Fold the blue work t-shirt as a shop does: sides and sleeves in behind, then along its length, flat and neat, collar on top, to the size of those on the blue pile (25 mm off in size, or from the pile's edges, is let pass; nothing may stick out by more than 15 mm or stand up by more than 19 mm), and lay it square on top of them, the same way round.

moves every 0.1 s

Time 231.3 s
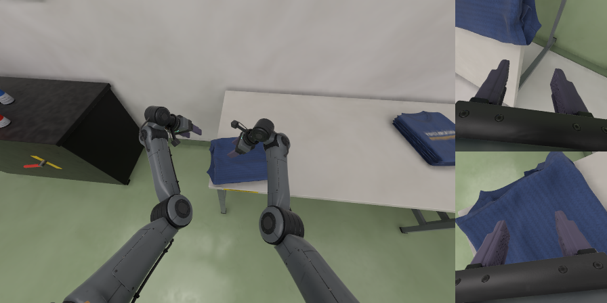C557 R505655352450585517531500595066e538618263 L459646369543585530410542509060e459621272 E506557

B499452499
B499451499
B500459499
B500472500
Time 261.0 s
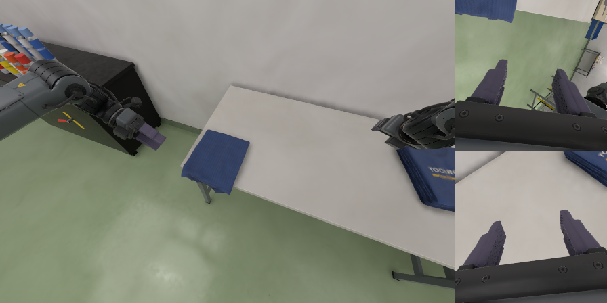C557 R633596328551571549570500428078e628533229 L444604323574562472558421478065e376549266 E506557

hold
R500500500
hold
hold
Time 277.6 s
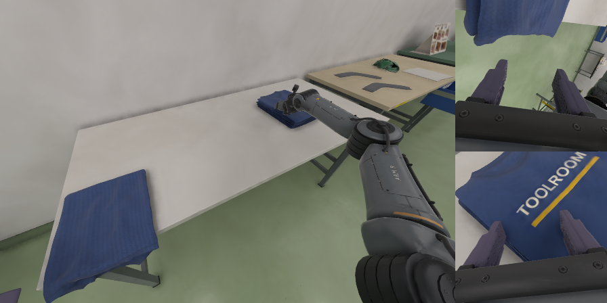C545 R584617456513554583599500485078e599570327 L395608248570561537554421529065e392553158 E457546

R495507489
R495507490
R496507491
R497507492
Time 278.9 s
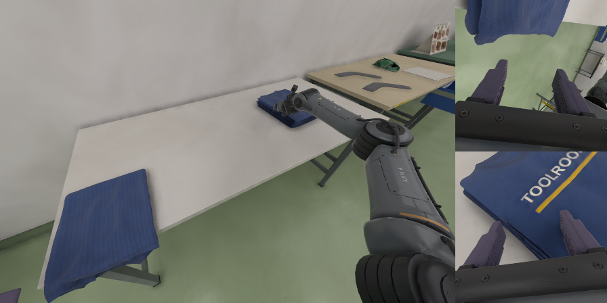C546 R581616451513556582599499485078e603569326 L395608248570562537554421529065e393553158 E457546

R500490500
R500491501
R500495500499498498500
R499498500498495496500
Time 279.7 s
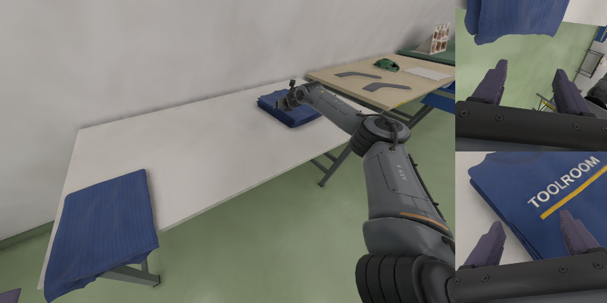C546 R579612453506561579599486503076e600567327 L395608248570562537554421529065e392553158 E457546

R494500505495489491500
R494500505495489491500
R493500506495488491500
R494501506495488491496
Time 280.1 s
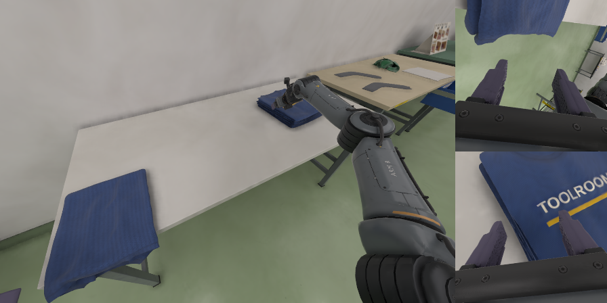C546 R577612455501567575594474522071e592565330 L395608248570562537554421529065e393553158 E457546

R494501505495489491500
R495500504495489491500
R497501503495489492500
R498501501495490492500e453507506
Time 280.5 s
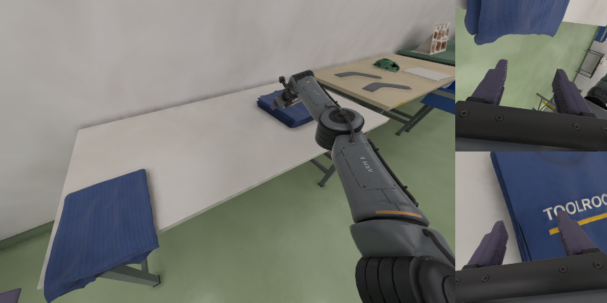C546 R575613457498572569585465540071e576564333 L395608248570562537554421529065e392553158 E457546

R498500500497493493500
R499500500500496494500
R501506500500498494500
R502508500500498495500e502502500
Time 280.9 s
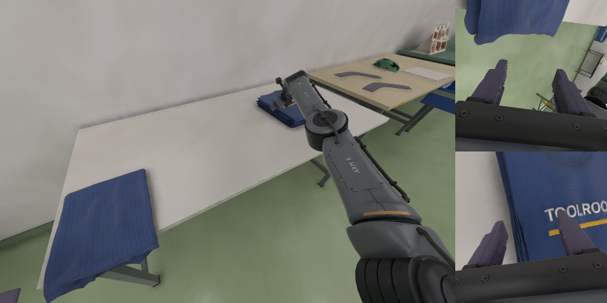C546 R575614457501573568578457545071e569566334 L395608248570561537554421529065e392553158 E457546

R499509500500498495500e503501500
R500509500500499496500e500503500
R500509499500498496500
R502508499500498496500
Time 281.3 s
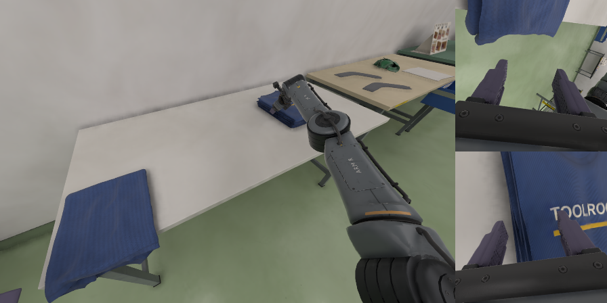C546 R575618457503573568574453547071e571567334 L395608248570562537554421529065e393553158 E457546

R502507499500499496500
R500507499499499497500
R500507499
R499507500
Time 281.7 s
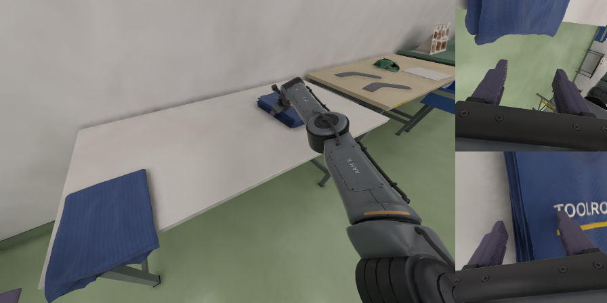C546 R575621456505574568572450549071e571568334 L395608248570562537554421529065e393554158 E457546

R501507500
R501508499
hold
R500504498500500501497
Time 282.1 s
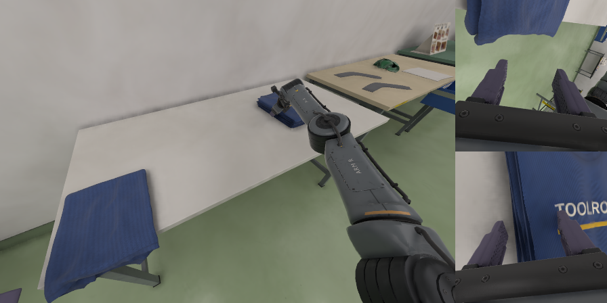C546 R575622456506573568571449548071e572568334 L395608248570561537554421529065e392554158 E457546

hold
hold
R500505498
hold
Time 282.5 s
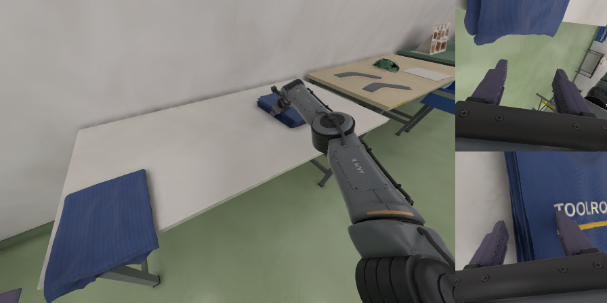C546 R575622457506572569571449548069e574568334 L395608248570561537554421529065e392553158 E457546

hold
hold
hold
hold
R499504496
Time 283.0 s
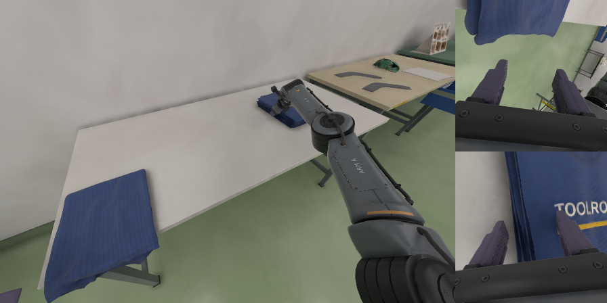C546 R575622457506572569571449548069e574568334 L395608248570562537554421529065e392553158 E457546

R497504494498499501500
R495504491
R492505488
R492505487
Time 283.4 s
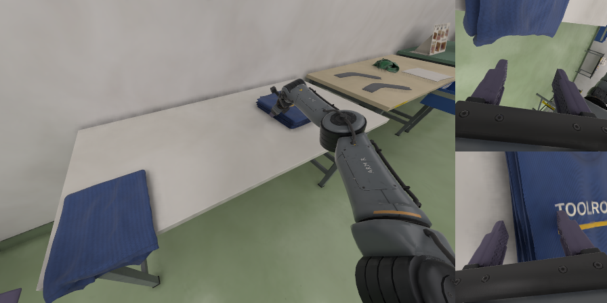C545 R574622455506573569571449548070e580566332 L395608248570561537554421529065e392554158 E457546

R491505487
R491505486
R490505486
R491505487
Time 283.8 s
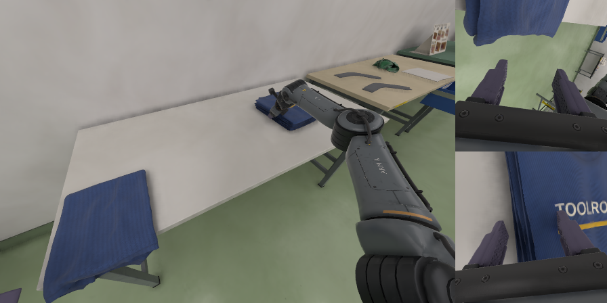C545 R571622450506572569571448548070e587564331 L395608248570561537554421529065e392554158 E457546

R491505487
R492505487
R492505488
R493505490
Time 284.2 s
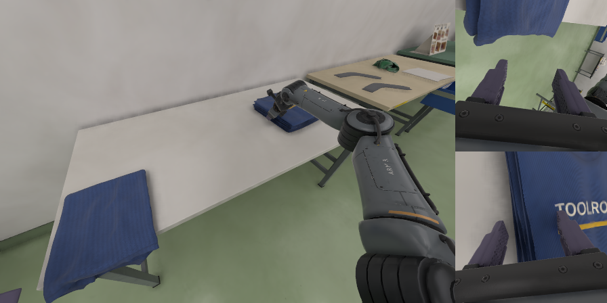C545 R568622446506572569571449548070e591563329 L395608248570561537554421529065e392554158 E457546

R494506491
hold
hold
hold
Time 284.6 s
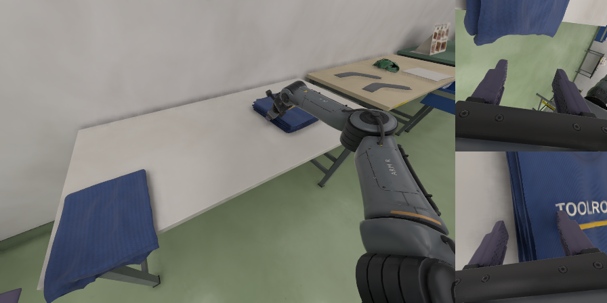C545 R566622445506573569571449548070e592563329 L395608248570561537554421529065e392554158 E457546

hold
R497505494
R494505490
R492505487
R492505487498501501500
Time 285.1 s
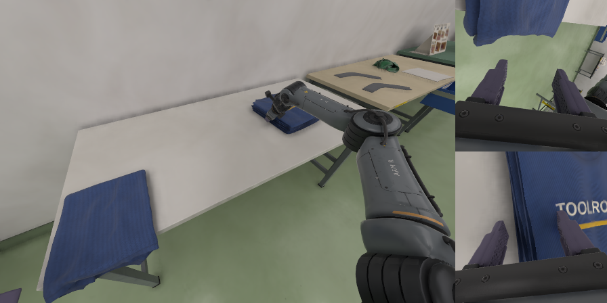C545 R565622442506572569571449548070e594563328 L395608248570561537554421529065e392554158 E457546

R491505486
R491505486
R490505486497500501500
R490506485
